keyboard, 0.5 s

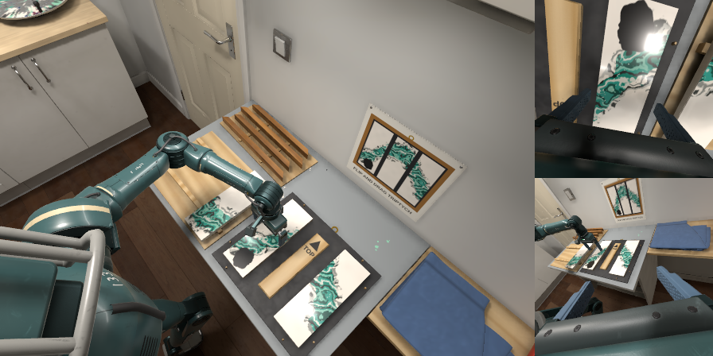R 74 652 -150, 24 48 85, 94 12 -33, 110. L 0 887 399, 0 100 -1, -65 0 76, 110. Base. Camera 958, 0 83 56, 100 1 0

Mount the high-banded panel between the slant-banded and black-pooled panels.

L> a82 r15 w68
